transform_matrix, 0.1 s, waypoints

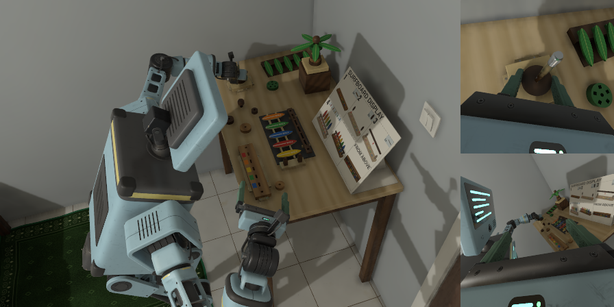R 361 -278 436, 33 94 -7, 86 -33 -39, 110. L 530 711 40, 34 59 -73, 87 -49 1, 55. Base. Camera 191 -958 1379, 9 66 -74, 96 -25 -10
right matrix: 0.390 0.861 0.326 0.361 -0.068 -0.326 0.943 -0.278 0.918 -0.390 -0.069 0.436; gripper: 0.110
left matrix: 0.357 0.870 0.341 0.530 0.641 -0.493 0.588 0.711 0.680 0.008 -0.733 0.040; gripper: 0.055
base: 0.000 0.000 0.000

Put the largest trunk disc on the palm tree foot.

right matrix: 0.393 0.860 0.325 0.361 -0.068 -0.326 0.943 -0.277 0.917 -0.393 -0.070 0.436
left matrix: 0.357 0.870 0.340 0.530 0.641 -0.493 0.589 0.712 0.680 0.008 -0.733 0.041; gripper: 0.075
base: 0.000 0.000 -0.001
